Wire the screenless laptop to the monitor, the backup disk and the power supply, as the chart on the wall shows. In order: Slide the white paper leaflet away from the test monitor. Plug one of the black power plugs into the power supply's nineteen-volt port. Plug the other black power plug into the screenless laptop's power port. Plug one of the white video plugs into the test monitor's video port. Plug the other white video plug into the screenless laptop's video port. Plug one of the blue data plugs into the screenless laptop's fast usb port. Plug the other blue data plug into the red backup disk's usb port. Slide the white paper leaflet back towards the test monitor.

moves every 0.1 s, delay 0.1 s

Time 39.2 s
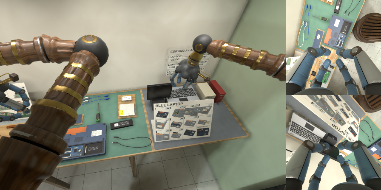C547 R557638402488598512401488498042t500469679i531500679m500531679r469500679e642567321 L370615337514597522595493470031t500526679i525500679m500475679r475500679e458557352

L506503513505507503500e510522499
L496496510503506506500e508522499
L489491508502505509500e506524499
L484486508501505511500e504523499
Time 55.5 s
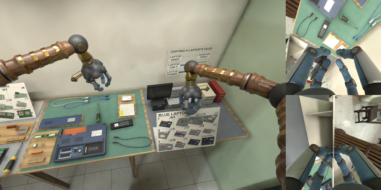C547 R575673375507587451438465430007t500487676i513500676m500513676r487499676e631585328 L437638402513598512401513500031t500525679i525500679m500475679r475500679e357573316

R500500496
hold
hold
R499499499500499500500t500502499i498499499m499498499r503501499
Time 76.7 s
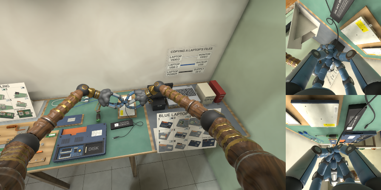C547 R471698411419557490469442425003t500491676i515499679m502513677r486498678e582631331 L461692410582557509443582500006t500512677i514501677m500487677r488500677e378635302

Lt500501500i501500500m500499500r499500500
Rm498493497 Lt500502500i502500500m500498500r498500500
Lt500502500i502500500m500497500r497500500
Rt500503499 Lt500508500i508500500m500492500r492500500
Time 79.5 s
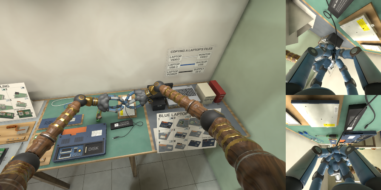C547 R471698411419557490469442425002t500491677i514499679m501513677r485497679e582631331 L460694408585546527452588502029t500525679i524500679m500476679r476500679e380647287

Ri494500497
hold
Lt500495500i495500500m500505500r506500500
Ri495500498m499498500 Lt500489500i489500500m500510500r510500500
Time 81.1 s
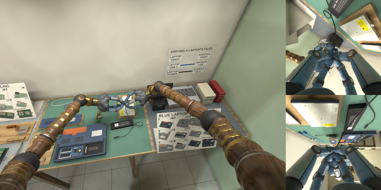C547 R471698411419557490469442425008t500487679i514500680m500514680r485499680e582631332 L460694408585546527452588502005t500513677i513500677m500488676r488500677e380647287

Ri494500497m499495498r509504495
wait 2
Ri494501497m499495497r509504495
Rm499494497
Ri494501496r510504495
Rt500496500i498500496m499498497r506504495
R502500499t500491500i505500496m499505496r499504495
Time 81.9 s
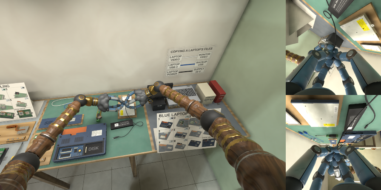C547 R471698411419557490469442425008t500487679i514500679m500514680r486500679e582631332 L460694408585546527452588502005t500513677i513500677m500488676r488500677e380647287

R503500499t500490500i508500497m498508496r495504495
R504500500i509500498m498508497r494503496
R505500500i507500502m499506500r493501499
R504500499i504500503m501503503r494498504
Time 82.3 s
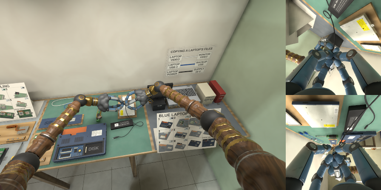C547 R472698412419557490469442425026t500477679i522500675m499522675r481503674e582631332 L460694408585546527452588502005t500513677i513500677m500488676r488500677e380647287

R503500499500499499500i501500503r496497505
R501499499501497497500
R500498499502494495500
R498498499502491493500
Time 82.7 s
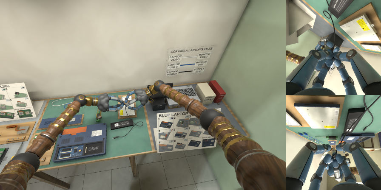C547 R473699412421560488469444423028t500476679i524500679m500524679r476501679e581630333 L460694408585546527452588502005t500513677i513500677m500488676r488500677e380647287

R497499499502490492500 Li482501489
R497498499501491492500
R499498499501494494500
R501498499501497497500
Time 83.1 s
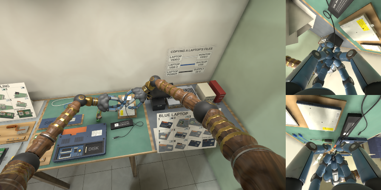C547 R472699412430568479474448418028t500476679i524500679m500524679r476500679e573623338 L460694408585546527452588502005t500513677i513500677m500488676r488500677e380647287

hold
hold
hold
hold
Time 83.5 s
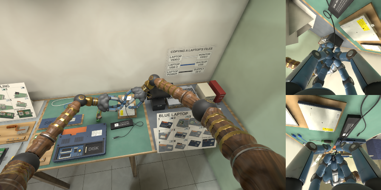C547 R472699412431569479475449418028t500476679i524500679m500524679r476500679e571621339 L460694408585546527452588502005t500513677i513500677m500488676r488500677e380647287

hold
R501499497
R501499497
hold
hold
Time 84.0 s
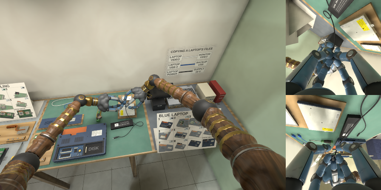C547 R472699412431569479475449418028t500476679i524500679m500524679r476500679e572621339 L460694408585546527452588502005t500513677i513500677m500488676r488500677e380647287

L501499499508504503500e500497506
L501499499516509505500
L501499498524513507500
L501499498530516509500e505502503
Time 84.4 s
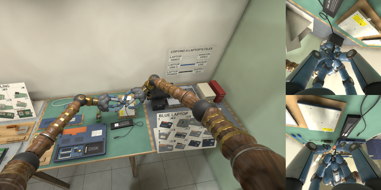C547 R472699412431569479475449418028t500476679i524500679m500524679r476500679e572621339 L460694408585546527449583521005t500513677i513500677m500488676r488500677e380647287

L501498499533518510500
L501498499534518511500
L501499498533518511500e505502503
L501499499532517510500
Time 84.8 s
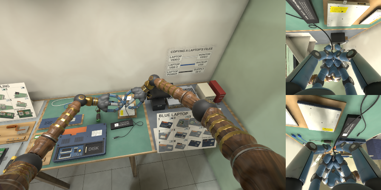C547 R472699412431569479475449418028t500476679i524500679m500524679r476500679e571621339 L460694408585546526450552570005t500513677i513500677m500488676r488500677e382649287

L501499499527514508500e503501504
Re494495504 L501499498520510506500
L500499499511506503500
L501499499
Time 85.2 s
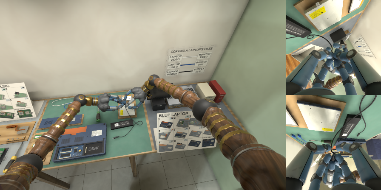C547 R472699411431569478475449418028t500476679i524500679m500524679r476500679e572621340 L460694408585546527462517591005t500513677i513500677m500488676r488500677e382650286

hold
hold
R500497498500503500500t500502500i498500500m500498500r503500500
R498495497500506500500t500508500i492500500m500492500r508500500
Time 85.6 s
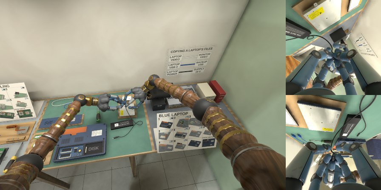C547 R472699412431569479474449418028t500476679i524500679m500524679r476500679e572620340 L460694408585546526463517591005t500513677i513500677m500488676r488500677e383650286

R498496497t500505500i496500500m500496500r504500500
R499497497500502500500t500504498i494500497m500494497r506500497
R499498498t500502500i498500500m500498500r503500500
R499498498500500500500t500504501i496500501m500496501r504500501
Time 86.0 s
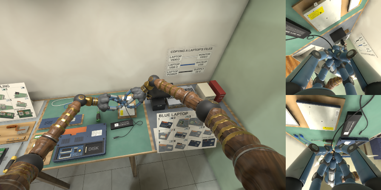C547 R470698411430570483469449419016t500483678i517500677m500518677r483500678e576621339 L460694408585546526463517591005t500513677i513500677m500488676r488500677e382650287

R498497498t500503501i498500501m500503501r503500501
Rm499500500r501500500
R499498498t500503498i494500497m499494497r506500497
Rt500506497i490500495m499489496r510500495
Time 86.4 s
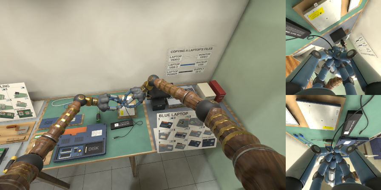C547 R470697411430570482470449419012t500486679i516500679m501518678r485500679e575621339 L460694408585546526463517591005t500513677i513500677m500488676r488500677e383650286

Rt500507496i489500494m499488495r511501494
R501499498t500505497
hold
hold
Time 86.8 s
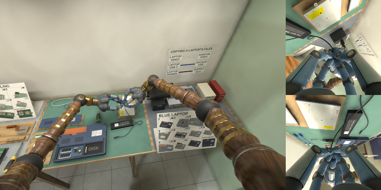C547 R469697411430570482470449419004t500490677i513499678m503513677r487498678e575621339 L460694408585546526463517591005t500513677i513500677m500488676r488500677e383650287

hold
Li483502489r519501488
hold
Lt500489493i484502490m500514491r517501489
Lt500495497i493501496m500506496r508501495
Lt500501500i500499500m500499500r500499500
Li501500500r499500500
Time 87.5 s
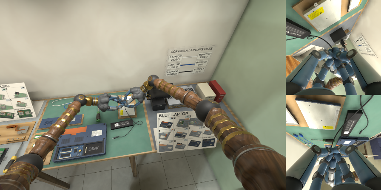C547 R469697411430570482470449419004t500490676i513499678m503513677r487498678e575621339 L460694408585546526463517591006t500513677i513500677m500488676r488500677e383650287

Lt500501500i501500500m500499500r498500500
Lt500502500i502500500m500498500
Lt500504500i504500500m500496500r496500500
Lt500508500i509500500m500491501r491500500
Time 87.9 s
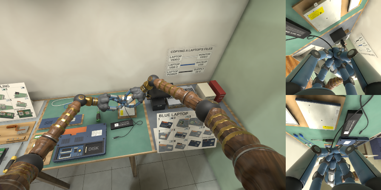C547 R469697411430570482470449419004t500490676i513499677m503513677r487498678e575621339 L460694408585546526463517591010t500516677i515500678m500486677r485500678e383650286

Lt500507501i508500501m500492502r491500501
Lt500505501m500493502
Rr510502495 Li503500501
hold
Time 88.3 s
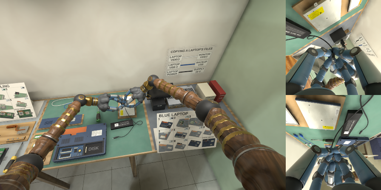C547 R469697411430570482470449419004t500490676i512499677m503513677r487498678e575621339 L460694408585546526463517591026t500523678i523500678m500478678r477500678e383650287

hold
hold
hold
hold
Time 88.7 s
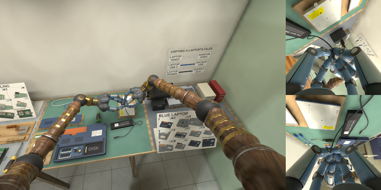C547 R469697411430570482470449419003t500490676i512499677m503513677r487498678e575621339 L460694408585546526463517591028t500524678i524500678m500476678r476500678e383650287

hold
hold
hold
hold
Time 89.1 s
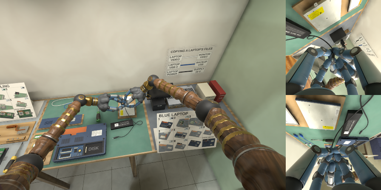C547 R469697411430570482470449419003t500490676i512499677m503513677r487498678e575621339 L460694408585546526463517591029t500524678i524500678m500476678r476500678e383650287

hold
hold
hold
hold
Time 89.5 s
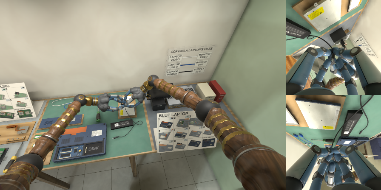C547 R469697411430570482470449419003t500490676i512499677m503513677r487498679e575621339 L460694408585546526463517591029t500524678i524500678m500476678r476500678e383650287

hold
hold
hold
hold
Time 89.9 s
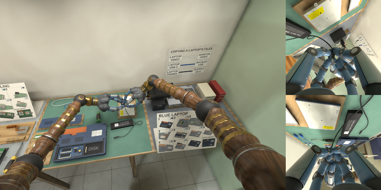C547 R469697411430570482470449419003t500490676i512499677m503513677r486498679e575621339 L460694408585546526463517591029t500524678i524500678m500476678r476500678e383650287

hold
hold
hold
hold
hold
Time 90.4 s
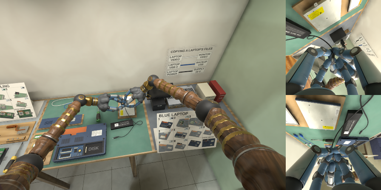C547 R469697411430570482470449419003t500490676i512499677m503512677r486498679e575621339 L460694408585546526463517591029t500524678i524500678m500476678r476500678e383650287

hold
hold
hold
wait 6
R505495498499507495500 L493494496t500501500i501500500m500499500r499500500
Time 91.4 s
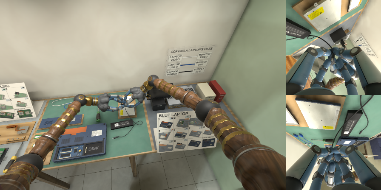C547 R469697411430570482470449419003t500490676i512499677m503512677r486498679e575621339 L460694408585546526463517591029t500524678i524500678m500476678r476500678e383650287

R508492498498514490500 L483489493
R511490498498518488500 L477486491
R511489498498521488500e522480506 L476485491e488494495
R511489498498522488500e519475508 L477486493498499500500e487491497
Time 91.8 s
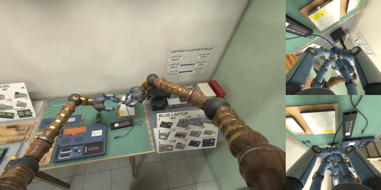C547 R473695411439579495446453430003t500490676i512499677m503512677r486498679e584618339 L452689405585546527462516591030t500525678i525500678m500475678r475500678e380649283

R511489498498523489500 L483491498490495500500
R511490498499523490500e509486504 L489497502483491501500
R510491498500522491500e504495501 L493501506478488501500
R509492498501520492500e500495502 L497503509472483501500
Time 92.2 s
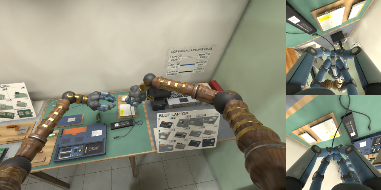C547 R478691412453588512419463454003t500490676i512499677m503512677r486498679e593609341 L445687406582551526454532583030t500525678i525500678m500475678r475500678e374645282

R507493499501516494500 L500505510468480501500
R504496499500508497500 L502505508468478501500
R502498498500502499500 L503506505469477502500e494481520
R501499499 L504506498471476503500e493483514
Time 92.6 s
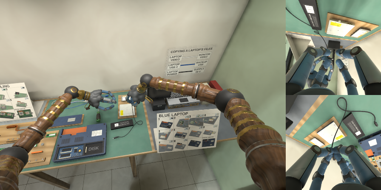C547 R480690412463590521409470470003t500490676i512499677m503512677r487498678e594607342 L444690410574563523434562542030t500525678i525500678m500475678r475500678e371638290

L505507491472475503500e494488509
L506508485474475502500e495492504
L507508481475475502500e497496501
L508507479476474503500e501502498
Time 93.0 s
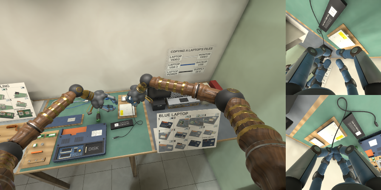C547 R480689412463591521409470470003t500490676i512499677m503512677r487498678e594607342 L446694406564574521426566487030t500525678i525500678m500475678r475500678e368633292

L507507479477473503500
L507508479478472503500
L508509479478471504500
L508508479479471504500
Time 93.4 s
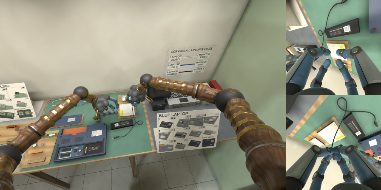C547 R480689412463591521409470470003t500490676i512499677m503512677r487498678e594607342 L448699397552584518440550438030t500525678i525500678m500475678r475500678e367634289

L508508479480470504500
L508509479481469505500e507505504
L508509478482467506500e508506504
L508509478483466506500e512510502
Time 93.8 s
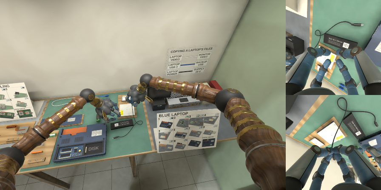C547 R480689412463591521409470470003t500490676i512499677m503512677r487498679e593607342 L451703388539591513476524406030t500525678i525500679m500475678r475500678e369637289

L509509478484465506500e515513501
L509509477486464507500
R501499498 L509510477487463508500
L509510476488462508500
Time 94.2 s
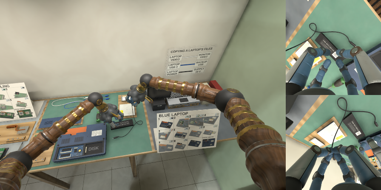C547 R480689412463591521409470470003t500490676i512499677m503512677r487498679e593607342 L453708378524597509528502404030t500525678i525500679m500475678r475500678e374643287

L509510476489460509500e524519499
L508511475491459510500e526519499
L508511476492461510500e528520497
L508508480495468508500e526517497
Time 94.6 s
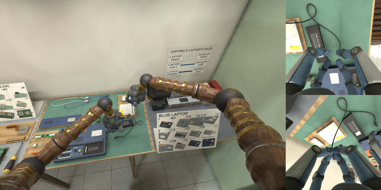C547 R480689412463591521409470470003t500490676i512499677m503512677r487498679e593607342 L456713368508600504578496437030t500525678i525500679m500475678r475500678e384652284

L506506486497477507500
L503503492498488504500
hold
hold
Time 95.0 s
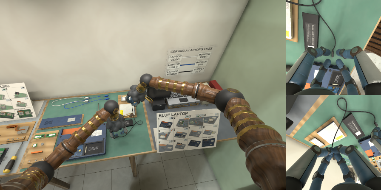C547 R480689412463590521409470470003t500490676i512499677m503512677r487498679e593607342 L457715363500600500593500462030t500525678i525500679m500475678r475500678e392658282

L500500499
hold
hold
L500500499
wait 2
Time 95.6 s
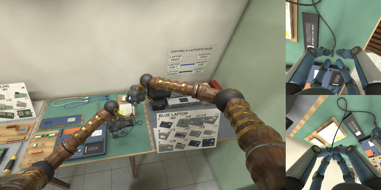C547 R480689412463591521409470470003t500490676i512499677m503512677r487498679e593607342 L457715363500600500592500462030t500525678i525500679m500475678r475500678e392658282

L500500499
L500506499500504500500
L499514498500508500500
L497522498500512500500
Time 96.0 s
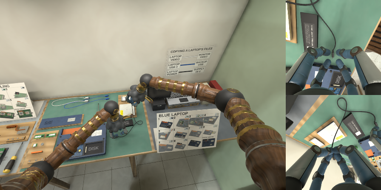C547 R480689412463591521409470470003t500490676i512499677m503512677r487498679e593607342 L457717363500600500591500458030t500525678i525500679m500475678r475500678e392658282

L496526498501514500500e493495502
L497522498501511500500
L498516499500506500500
L501512499
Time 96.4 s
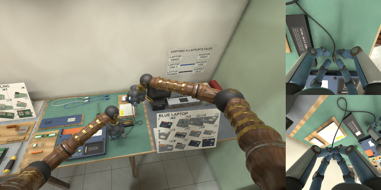C547 R480689412463591521409470470003t500490676i512499677m503512677r487498679e593607342 L456728363500600500582500443030t500525678i525500679m500475678r475500678e390657282

L501510498
L501507498
L500505499
hold
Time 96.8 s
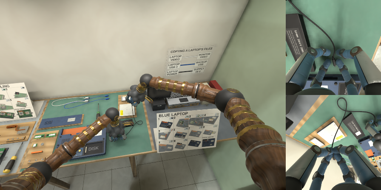C547 R480689412463591521409470470003t500490676i512499677m503512677r487498679e593607342 L456732363500600500582500443030t500525678i525500679m500475678r475500678e391657281

L500500499r500500501
hold
Lt500501501i500500501
Lt500498501i498500501m500502501r502500501
Lt500493500i493500500m500507500r507500500
Lt500488500i488500500m500512500r512500500
Lt500497499i495500498m500504498r505500498
